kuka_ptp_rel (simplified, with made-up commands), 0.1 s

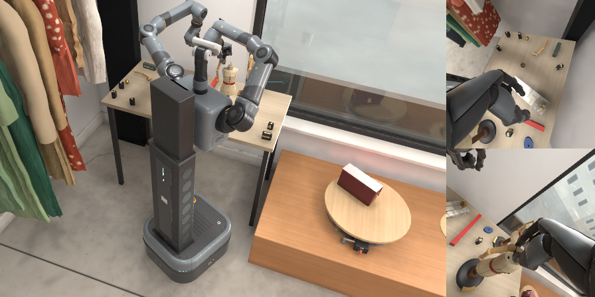R joints 131 21 -83 81 -93 80 -112, 439 212 348, 18 -17 -97, 94 32 12, 2, tips 19 34 123, 25 59 124, 6 45 64, -14 43 57. L joints 98 101 -92 80 -83 101 -13, 507 515 300, 53 4 -85, 83 -23 51, 18, tips 17 -22 124, 26 -70 125, 6 -44 74, -13 -40 66. Torso joints 577. Base. Camera -967 -1007 1428, 57 47 -68, 69 -72 8

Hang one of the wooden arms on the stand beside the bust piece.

R: PTP_REL {A1 -0.03, A2 -0.31, A3 -0.22, A4 0.05, A5 -0.23, A6 -0.11, A7 -0.22}
R: GRIP(0.3)
L: PTP_REL {A1 -0.70, A2 0.08, A3 -0.38, A4 0.09, A5 -3.24, A6 -0.21, A7 -2.66}
L: GRIP(18.2)
